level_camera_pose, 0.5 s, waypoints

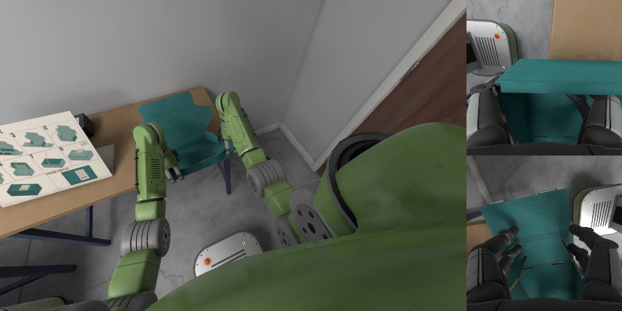R -25 667 479, -3 100 -3, 28 -3 -96, 80, tips 18 -48 147, 18 48 147, -18 49 147, -18 -48 147. L -266 676 343, 3 100 1, -43 1 90, 80, tips 18 49 147, 18 -48 146, -18 -48 147, -18 48 147. Base. Camera 693, 0 85 53, 100 0 0
R494667370497600497528497404080t500500500i500500500m500500500r500500500 L434669336503600501457501590080t500500500i500500500m500500500r500500500 B500500500

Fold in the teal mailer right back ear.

R478665369482598491541499409081m500499500 L434674335508600494458508590065t499496501i500501500m500501499r500504501
